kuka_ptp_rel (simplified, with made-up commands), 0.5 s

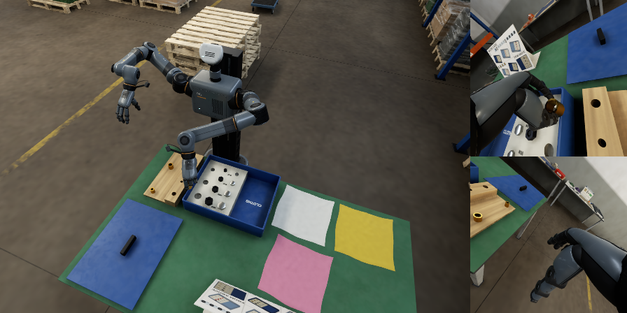R joints 80 129 -63 123 -71 63 -162, 429 -331 1060, 0 0 -100, 100 0 0, 96, tips 17 -13 122, 29 106 123, 6 107 125, -18 107 121. L joints 108 57 -100 101 74 -78 101, 660 145 976, 0 0 -100, -83 -55 0, 16, tips 16 -23 123, 25 -65 125, 6 -45 63, -14 -43 56. Torso joints 534. Base. Camera 1229 587 1985, -61 -23 -76, -38 92 3

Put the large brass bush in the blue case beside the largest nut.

R: PTP_REL {A1 0.06, A2 -0.09, A3 0.13, A4 -0.18, A5 0.08, A6 0.22, A7 -0.04}
L: PTP_REL {A1 -2.79, A2 5.77, A3 -2.33, A4 2.90, A5 -3.91, A6 5.04, A7 -2.46}
L: GRIP(0.8)
SET_torso({t1 -1.4})
